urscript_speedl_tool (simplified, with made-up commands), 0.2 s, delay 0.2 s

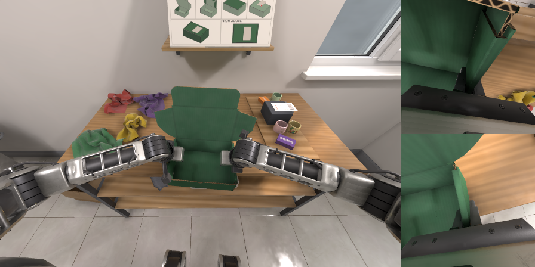R 127 501 302, 3 92 40, 100 0 -7, 9. L -111 489 328, 5 88 47, -100 0 9, 11. Base. Head 4 47. Camera 528, 0 73 68, 100 0 0

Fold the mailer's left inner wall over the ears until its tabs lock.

right: speedl(in_tool([0.000, 0.000, 0.000, 0.00, 0.00, 0.00]), a=5)
right: rq_move(242)
left: speedl(in_tool([0.015, 0.000, 0.025, -0.01, 0.01, 0.01]), a=5)
left: rq_move(228)
set_base([0.000, 0.000, 0.00])
set_head([0.00, 0.00])
